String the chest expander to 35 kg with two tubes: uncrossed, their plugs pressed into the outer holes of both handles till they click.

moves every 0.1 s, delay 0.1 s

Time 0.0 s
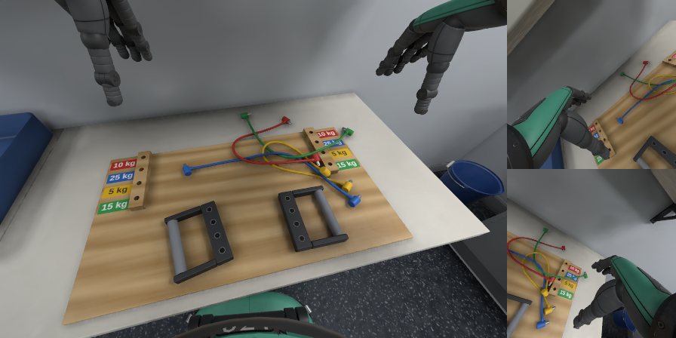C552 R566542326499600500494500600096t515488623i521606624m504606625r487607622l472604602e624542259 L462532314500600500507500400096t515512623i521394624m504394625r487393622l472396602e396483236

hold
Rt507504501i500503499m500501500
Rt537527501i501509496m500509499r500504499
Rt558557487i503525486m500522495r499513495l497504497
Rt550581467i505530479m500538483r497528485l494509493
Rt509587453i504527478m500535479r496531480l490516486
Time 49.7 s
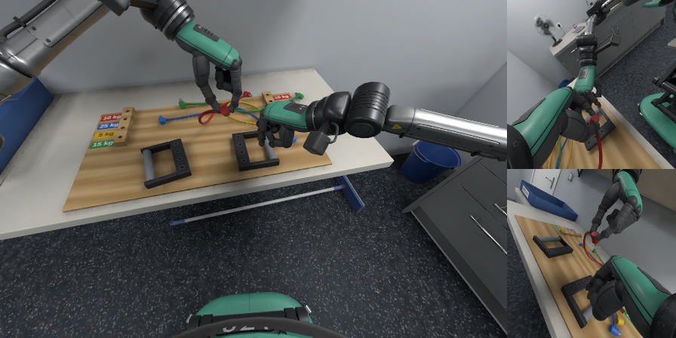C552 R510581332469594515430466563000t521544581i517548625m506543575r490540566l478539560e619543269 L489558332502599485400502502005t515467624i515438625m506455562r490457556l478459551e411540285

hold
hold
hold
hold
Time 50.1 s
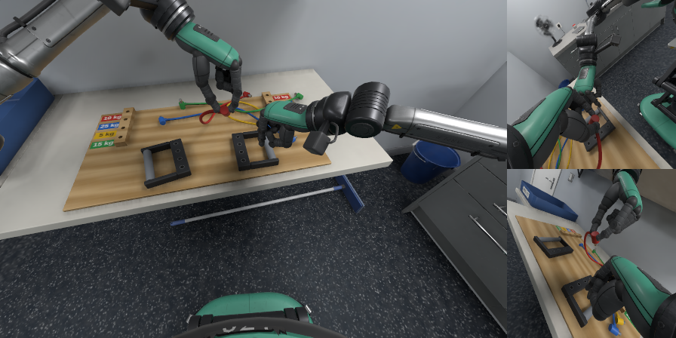C552 R510580332469594516430466563000t521544581i517548625m506543575r490540566l478539560e618544270 L489558332502599485400502502005t515467624i515438625m506455562r490457556l478459551e411540285

hold
hold
hold
hold
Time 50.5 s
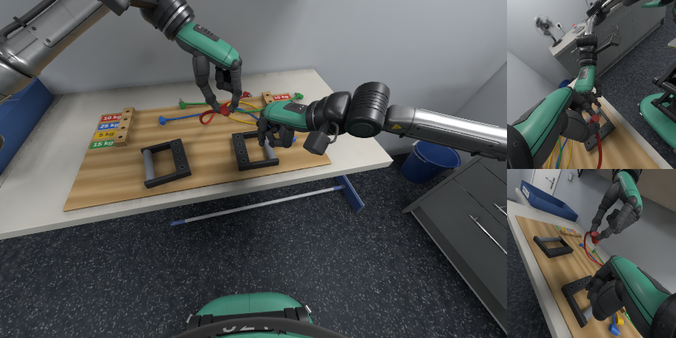C552 R510580332469594516430466563000t521544581i517548625m506543575r490540566l478539560e618544270 L489558332502599485400502502005t515467624i515438625m506455562r490457556l478459551e411540285

L502509501498497500500
L504517503494494500500
L505523504489489499500
L505522505485484498500
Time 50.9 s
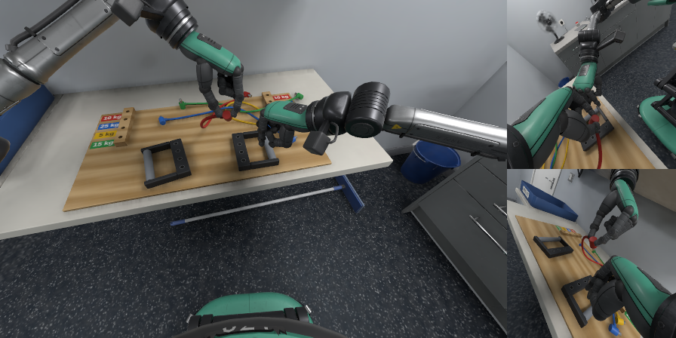C552 R510580332469594516430466563000t521544581i517548625m506543575r490540566l478539560e618544270 L490562333503598480400502497005t515467624i515438625m507455562r490457556l478459551e412542285

L503520505483481497500
L502518504483481496500
L501517503483481495500
L501517503483481494500
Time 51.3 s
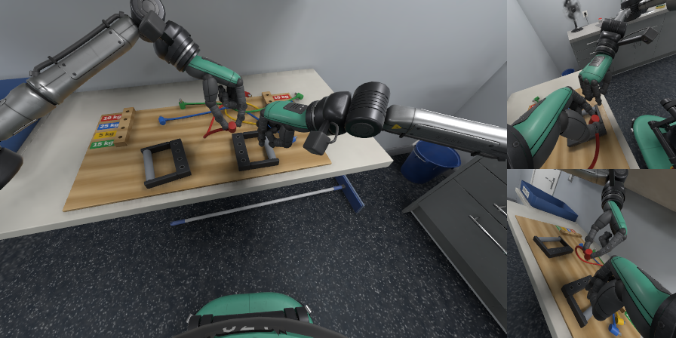C552 R510580332469594516430466563000t521544581i517548625m506543575r490540566l478539560e618544270 L492570334514591461404503472005t515467624i515438625m507455562r490457556l478459551e411547284

L501517503484481492500
R499498500 L501517503485481491500e488514487
R495488501 L500518502485481491500
R489478503 L500519502486481490500
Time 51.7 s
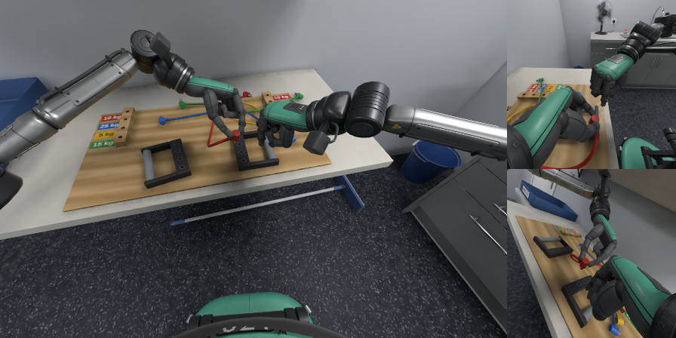C552 R510580332469594515430466563000t521544581i517548625m506543575r490540566l478539560e618544270 L493576335536578448415504447005t515467624i515438625m507455562r490457556l478459551e408553280

R478478507 L500521501487482489500
R470487509 L500522501489483489500
R475502507 L500521501492488492500
R486513504 L500519501496494496500
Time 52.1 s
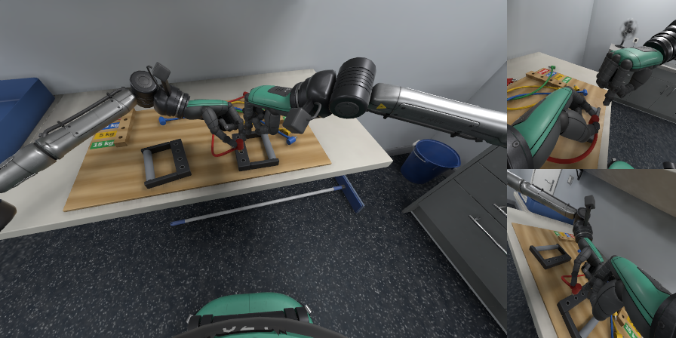C552 R501573335469594515430466563000t521544581i517548625m506543575r490540566l478539560e613543277 L494584335559562448431504427005t515467624i515438625m507455562r490457556l478459551e404561274

R496516501 L501514500499497498500
R499511500 L502509499
R499505500 L501504499
hold
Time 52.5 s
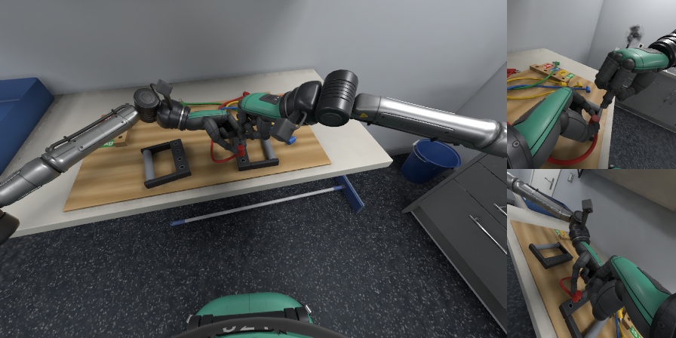C552 R499578335469594515430466563000t521544581i517548625m506543575r490540566l478539560e610546280 L495589335563559449434504425005t515467624i515438625m507455562r490457556l478459551e403564271

hold
L500500500499500500500t503490497
hold
hold
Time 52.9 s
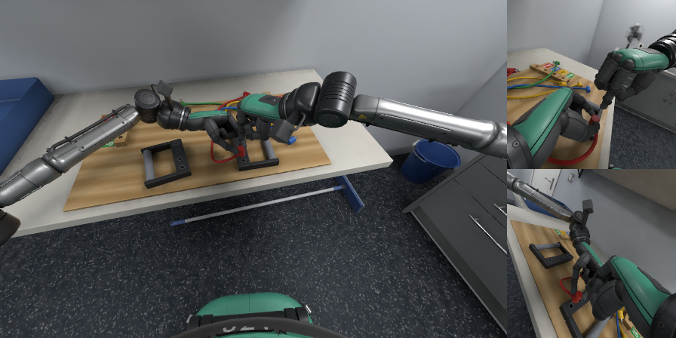C552 R499579335469594515430466563000t521544581i517548625m506543575r490540566l478539560e610546280 L495590335563559448434504425005t516467624i515438625m507455562r490457556l478459551e403565271

hold
R501502500 L503501500498499504500
R502506501 L506502500497498507500
R502512501 L506504500497499506500
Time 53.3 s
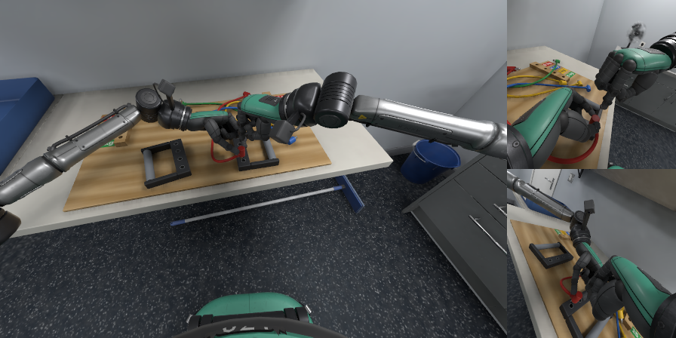C552 R499579335469594516430466563000t521544581i517548625m506543575r490540566l478539560e610546280 L495590335561560448435500424005t516467624i515438625m507455562r490457556l478459551e404564271

R502515501 L503506500t500490497
R501517501 L500505500
R500516501 L500504500
R500514500 L500504500
